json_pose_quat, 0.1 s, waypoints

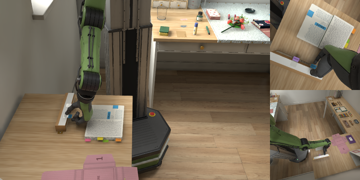R 426 -431 38, -41 -71 -58, 29 50 -82, 12, tips 15 28 125, 15 65 125, 7 44 74, -10 40 66. Base. Camera 1324 -504 827, -75 29 -60, 34 94 3
{"arm": {"position": [0.426, -0.431, 0.038], "rotation": [0.119, -0.232, -0.857, 0.443], "gripper": 0.012, "thumb": [0.015, 0.028, 0.125], "index": [0.015, 0.065, 0.125], "middle": [0.007, 0.044, 0.074], "ring": [-0.010, 0.040, 0.066]}, "base": [0.000, 0.000, 0.000]}

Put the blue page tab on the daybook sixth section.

{"arm": {"position": [0.426, -0.430, 0.038], "rotation": [0.118, -0.226, -0.861, 0.440], "gripper": 0.005, "thumb": [0.015, 0.034, 0.125], "index": [0.015, 0.061, 0.125], "ring": [-0.010, 0.041, 0.065]}, "base": [0.000, 0.000, -0.001]}
